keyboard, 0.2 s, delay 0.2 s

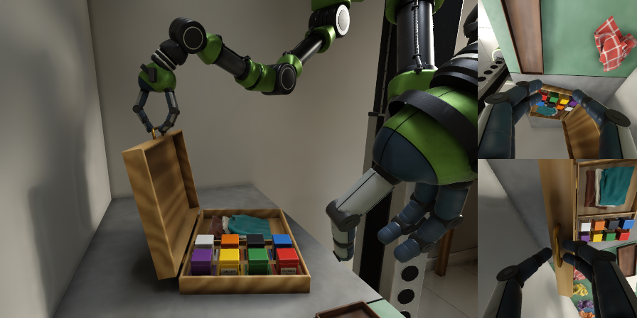R -206 57 631, -5 99 -13, 100 5 1, 15, tips 0 -16 145, 12 15 146, -12 15 146. L 133 137 225, -15 94 31, -96 -6 -28, 46, tips 0 32 146, 12 -31 147, -12 -31 147. Base. Camera 399, 0 22 98, 100 0 0

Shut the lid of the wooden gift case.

R> x4 thumb 0 4 0 index 0 -4 0 middle 0 -3 0
